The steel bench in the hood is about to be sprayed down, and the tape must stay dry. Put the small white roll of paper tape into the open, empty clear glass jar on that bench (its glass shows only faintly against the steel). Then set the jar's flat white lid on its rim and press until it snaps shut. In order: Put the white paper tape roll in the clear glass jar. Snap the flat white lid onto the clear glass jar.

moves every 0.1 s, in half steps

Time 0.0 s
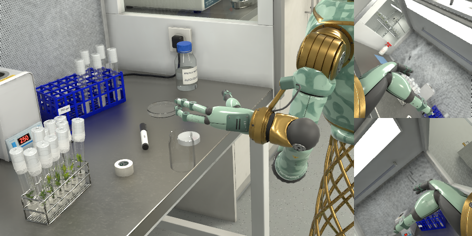C525 R533580640422498437440472575081t513490603i518589604m503590605e634595651 L505604501455492589589504546081t513510603i518411604m503411605e548649511

R502500498 L502500498
L502500498500500502500
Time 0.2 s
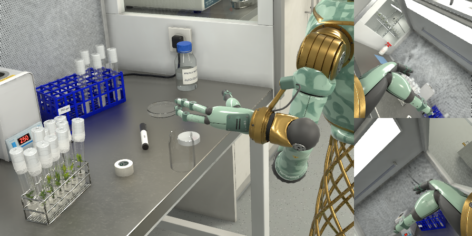C525 R533580640422498437440472575081t513490603i518589604m503590605e634595651 L505604501455492589589504546081t513510603i518411604m503411605e548649511

L502496500501502506500
L500488502501504512500
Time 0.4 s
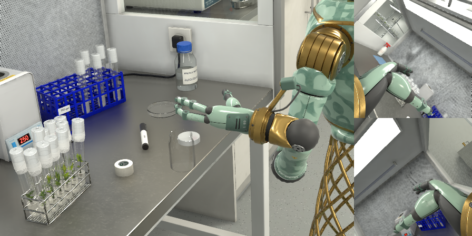C525 R533580640422498437440472575081t513490603i518589604m503590605e634595651 L505603501456490589589507545081t513510603i518411604m503411605e547649511

L500478504500506522500
L502468506499508532500e465490515
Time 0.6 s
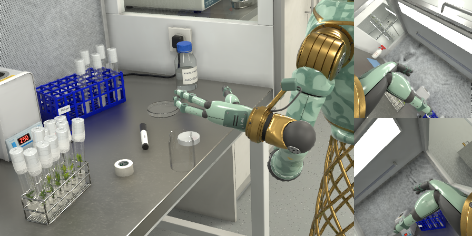C525 R533580640422498437440472575081t513490603i518589604m503590605e634595651 L505600502459486590589516542081t513510603i518411604m503411605e546648512

L504460506500508542500e454484520
L506454503500508550500e450480522
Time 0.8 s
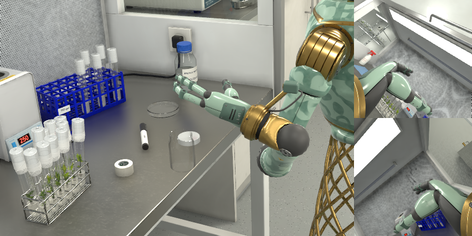C525 R532580640422498437440472575081t513490603i518589604m503590605e634595651 L505595503465480592586531540081t513510603i518411604m503411605e540646514

L512448503501506560500e448472524
L518442498502504568500e442466527
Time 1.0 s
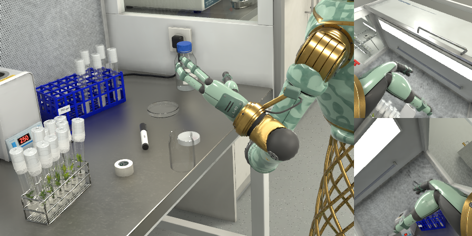C525 R532580640422498437440472575081t513490603i518589604m503590605e634595651 L507590503471474592580546538081t513510603i518411604m503411605e535644517

L526440494504500576500e438456527
L533438487509496584500e438448529
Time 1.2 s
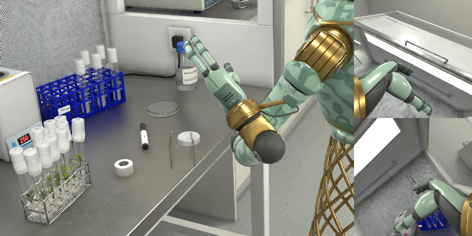C525 R532580640422498437440472575081t513490603i518589604m503590605e634595651 L509583503480466592564567538081t513510603i518411604m503411605e528639519

L539440481513492587500e440438529
L540448471523494586500e442430529
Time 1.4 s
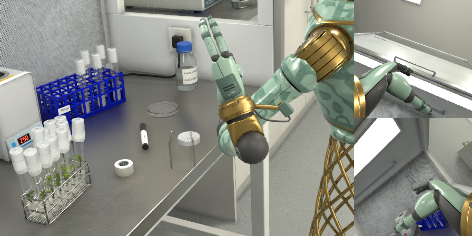C525 R532580640422498437440472575081t513490603i518589604m503590605e634595651 L515575500494454589530584546081t513510603i518411604m503411605e521632522

L534462457541506579500e449424534
L519480444554530566500e457418542
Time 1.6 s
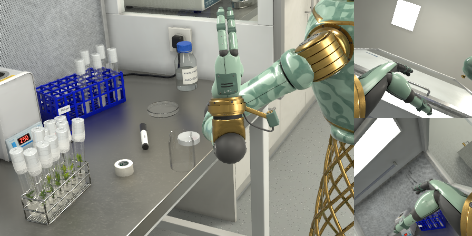C525 R532580640422498437440472575081t513490603i518589604m503590605e634595651 L519571494514440579509580559081t513510603i518411604m503411605e515624526

L501494440557556555500e466410547
L483504443555572556500e476406548
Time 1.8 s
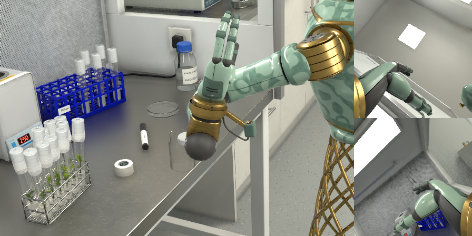C525 R532580640422498437440472575081t513490603i518589604m503590605e634595651 L519570487545432558509568573081t513510603i518411604m503411605e511614530

L468512453551578560500e488402547
L457526464552574564500e497404540
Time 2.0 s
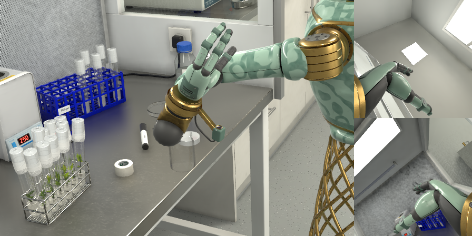C525 R532580640422498437440472575081t513490603i518589604m503590605e634595651 L515573481574438527518556581081t513510603i518411604m503411605e510603535

L445552485564564567500e509408539
L429580518579554562500e519410539
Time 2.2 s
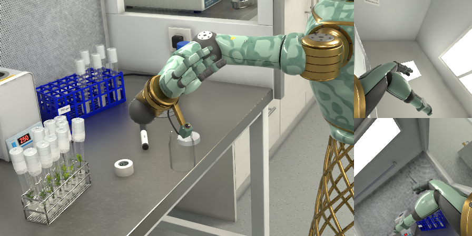C525 R532580640422498437440472575081t513490603i518589604m503590605e634596651 L508580479590456493526538589081t513510603i518411604m503411605e510593540

L423590557587548551500e525422536
L425580589586544543500e531432532
